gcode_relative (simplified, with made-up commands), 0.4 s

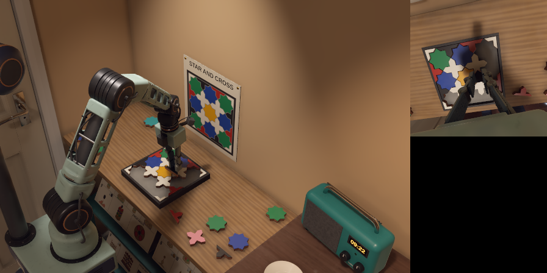R 493 113 83, 9 0 -100, 8 -100 0, 19. Base. Camera -295 -927 1241, 52 58 -62, 75 -67 0

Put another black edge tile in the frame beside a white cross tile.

G91 G1 X-82.4 Y3.8 Z-11.4 A-0.1 B0.1 C-3.8 S10.4
